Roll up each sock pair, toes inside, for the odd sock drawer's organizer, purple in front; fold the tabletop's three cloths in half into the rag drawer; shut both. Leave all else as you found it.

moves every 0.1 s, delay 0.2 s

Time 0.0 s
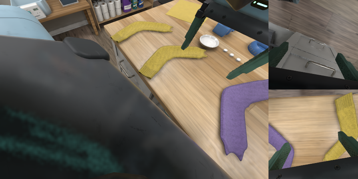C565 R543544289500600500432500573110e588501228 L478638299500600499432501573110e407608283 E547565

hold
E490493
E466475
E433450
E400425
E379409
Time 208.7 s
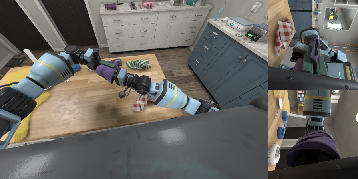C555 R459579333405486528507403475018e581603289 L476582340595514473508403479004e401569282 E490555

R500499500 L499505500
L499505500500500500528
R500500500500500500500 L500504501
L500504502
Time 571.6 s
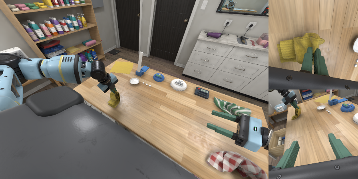C547 R581592296430534563567500574068e598612197 L467621356523595523566467567006e384548315 E532547

L495500490508493493500
L495502490509493493500
L496504490509493493500
L496505489508493494500
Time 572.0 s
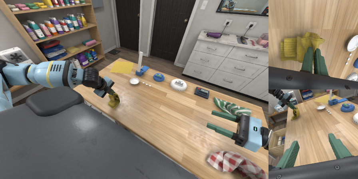C547 R581592296430534563567500574068e598612197 L465621351529588537555453569006e378548309 E532547

L496505490508493494500
L496507491508493495500
L496509492507494495500
L497509492506495496500
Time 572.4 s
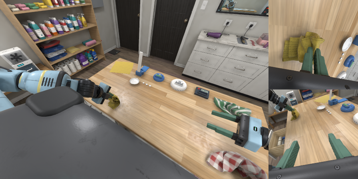C547 R581592296430534563567500574068e598612197 L463623346532580551543440568005e375548305 E532547

L497509492506494497500
L497507493505495498500
L498505495503497498500
L499502498501498499500
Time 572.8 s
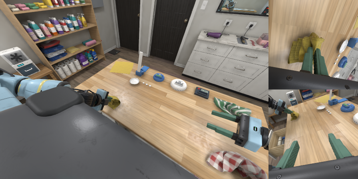C547 R581592296430534563567500574068e598612197 L461627343531574560534432565005e376550306 E532547

hold
L500500500
hold
L500500500500500500506
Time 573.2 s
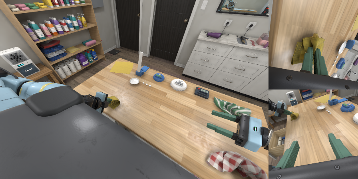C547 R581592296430534563567500574068e598612197 L461627342530572562532431565005e376550306 E532547

hold
L500500500500500500510
L500500500500500500504
L500500500499500500500
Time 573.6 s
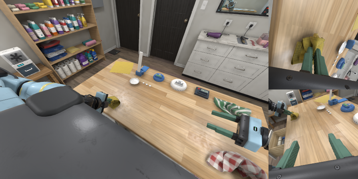C547 R581592296430534563567500574068e598612197 L461627342530572562532431565016e376550306 E532547

L499499500498500501500
L499499500498500501513
L500498499498500501500
L499497499497500502508
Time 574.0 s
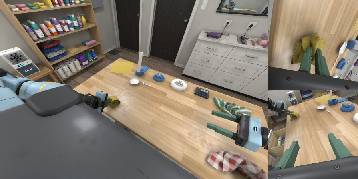C547 R581592296430534563567500574068e598612197 L461627342530574561532433566018e376550306 E532547

L498496498494500503500
L497494496491500504506
L498492495490500505500
L499490496488501506511
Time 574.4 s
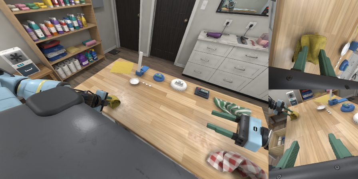C547 R581592296430534563567500574068e598612197 L460625341526580554535440572032e375549305 E532547

L500489499487501507500
L500488501486501507513
L501487502485502508500
L502486502485503508516
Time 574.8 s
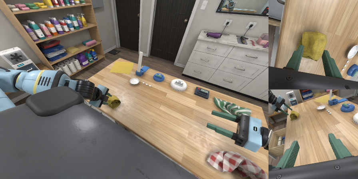C547 R581592296430534563567500574068e598612197 L460620340519591538541458581056e376548307 E532547

L503489504485503508500
L504491507485504508516e517497520
L505493509486505508500
L505495509488506507506
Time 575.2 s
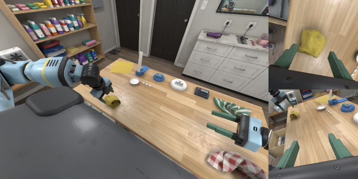C547 R581592296430534563567500574068e598612197 L461616342510598518548479585079e380547312 E532547

L504497507490505506500
L502498504494503504500
L501499502497501502500
hold
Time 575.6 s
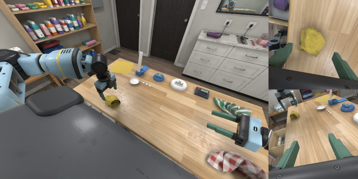C547 R581592296430534563567500574068e598612197 L462613345500600501556499583092e389546320 E532547

hold
hold
L500506499500501500500
L500513499500502500500
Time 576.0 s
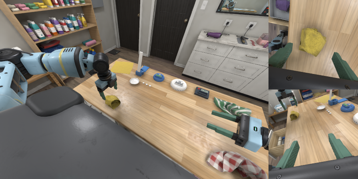C547 R581592296430534563567500574068e598612197 L463613345500600500556500583092e390546321 E532547

L501522499500503500500
L502527498501504500500
L502527498501504500500
L501524499500503500503
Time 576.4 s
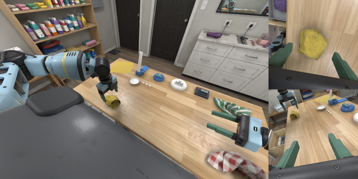C547 R581592296430534563567500574068e599612197 L463622345500600500560500580092e391549322 E532547

L500520499
L500516500
L501512500
L500510500
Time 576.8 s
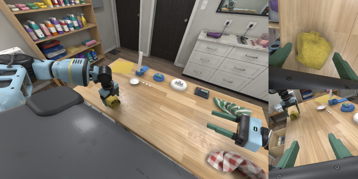C547 R581592296430534563567500574068e598612197 L463630344500600500562500579095e393551323 E532547

L500508500
L500505500
L500503500
hold
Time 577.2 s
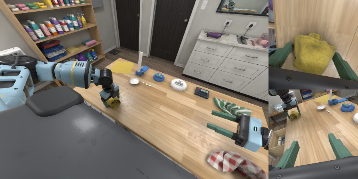C547 R581592296430534563567500574068e598612197 L463634344500600500562500579095e394552323 E532547

hold
hold
L500499500500500500497
L500499500500500500496
L500500500500500500497
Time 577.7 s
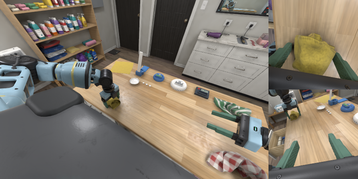C547 R581592296430534563567500574068e598612197 L463635344500600500562500579094e394553323 E532547

hold
L500500500500500500497
hold
L500500500500500500497
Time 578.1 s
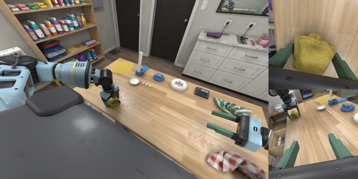C547 R581592296430534563567500574068e598612197 L463635344500600500562500579089e394553323 E532547

hold
L500500500500500500497
hold
L500500500500500500497
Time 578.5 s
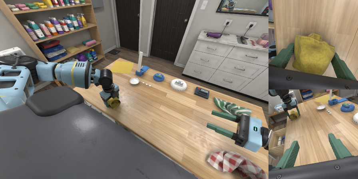C547 R581592296430534563567500574068e598612197 L463635344500600500562500579080e394553323 E532547

hold
L500500500500500500497
hold
L500500500500500500497
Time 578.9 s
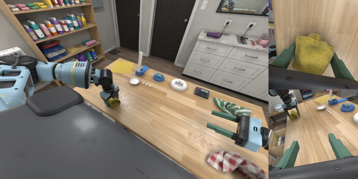C547 R581592296430534563567500574068e598612197 L463635344500600500562500579077e394553323 E532547

hold
L500500500500500500497
hold
L500500500500500500497
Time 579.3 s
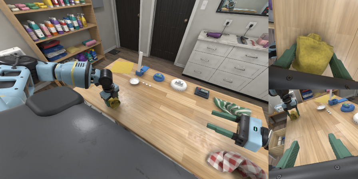C547 R581592296430534563567500574068e598612197 L463635344500600500562500579068e394553323 E532547

hold
L500500500500500500497
hold
L500500500500500500497
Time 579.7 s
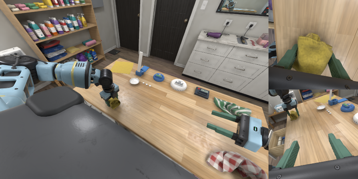C547 R581592296430534563567500574068e598612197 L463635344500600500562500579062e394553323 E532547

hold
L500500500500500500497
hold
L500500500500500500497
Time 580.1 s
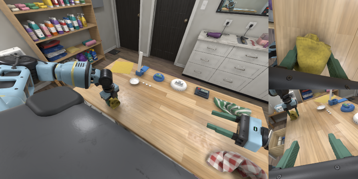C547 R581592296430534563567500574068e598612197 L463635344500600500562500579056e394553323 E532547

hold
L500500500500500500497
hold
L500500500500500500497
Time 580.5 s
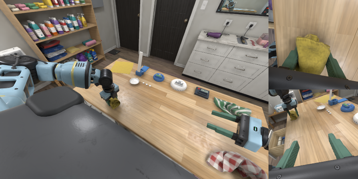C547 R581592296430534563567500574068e598612197 L463635344500600500562500579051e394553323 E532547

hold
L500500500500500500497
hold
L500500500500500500497
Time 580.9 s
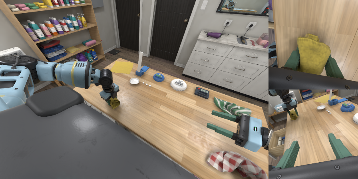C547 R581592296430534563567500574068e598612197 L463635344500600500562500579045e394553323 E532547

hold
L500501500500500500497
hold
L500500500500500500497
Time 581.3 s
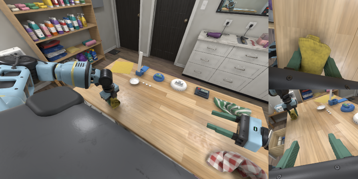C547 R581592296430534563567500574068e598612197 L463635344500600500562500579039e394553323 E532547

hold
L500500500500500500497
hold
L500500500500500500497
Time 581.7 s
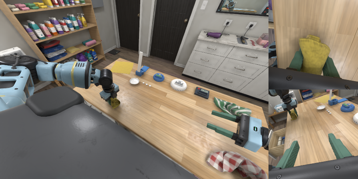C547 R581592296430534563567500574068e598612197 L463635344500600500562500579034e394553323 E532547

hold
L500500500500500500497
hold
L500500500500500500497
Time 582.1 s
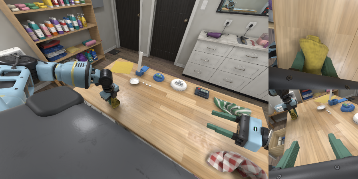C547 R581592296430534563567500574068e598612197 L463635344500600500562500579031e394553323 E532547

hold
L500501500500500500497
hold
L500500500500500500497
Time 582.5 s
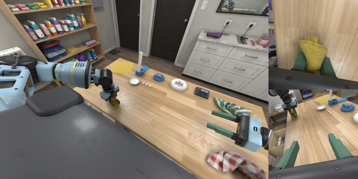C547 R581592296430534563567500574068e598612197 L463635344500600500562500579024e394553323 E532547

L500500500
hold
hold
L500498500
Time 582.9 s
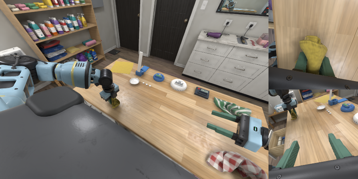C547 R581592296430534563567500574068e598612197 L463635344500600500562500579023e394553323 E532547

L500495500
L500491500e499494500
L500488500
L498484499500499500500
L496482499500497500500
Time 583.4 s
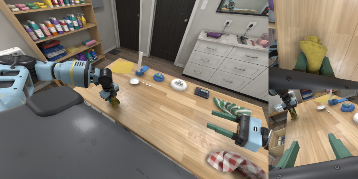C547 R580592296430534563567500574068e598612197 L463632344500600500562500579023e393551323 E532547

L493479498500494500500
L489475497500491500500
L486473497500489500497
L484473496499488500496
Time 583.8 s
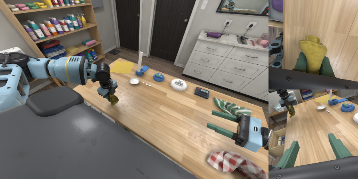C547 R580592296430534563567500574068e598612197 L461623344500600500556500583022e389548320 E532547

L483475495499487500500
L481480493500486500500
L479489490500485500500
L476498487500484500500
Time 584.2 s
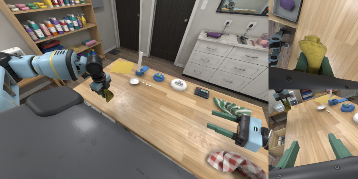C547 R581592296430534563567500574068e598612197 L454612342500600500540500592020e381546313 E532547

L474504485500483500500
L473507484499483500500
L473508484499482500500
L473508484500482500500
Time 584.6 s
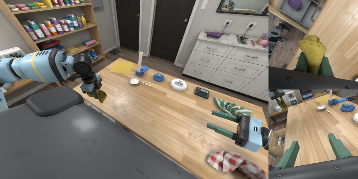C547 R581592296430534563567500574068e598612197 L443611336500600500517500599020e373545302 E532547

L473508483500482500500e482500467
L473508483500482500500
L474508484500482500500
L473510484499482500500
